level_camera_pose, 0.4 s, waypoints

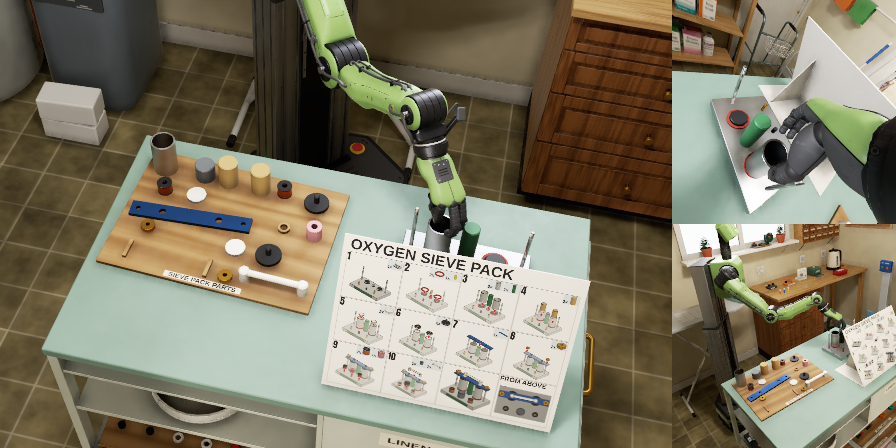R 265 1357 1131, -1 100 -1, 41 0 -91, 57, tips 15 11 125, 24 83 125, 6 82 126, -10 40 66. Base. Camera 1500, 3 78 63, 100 -4 0
R566839533499600499541500409057t500500500i500500500m500500500r500500500 B500500500

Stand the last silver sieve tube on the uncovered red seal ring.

R566810533499600500541500409057t500501500i500499500
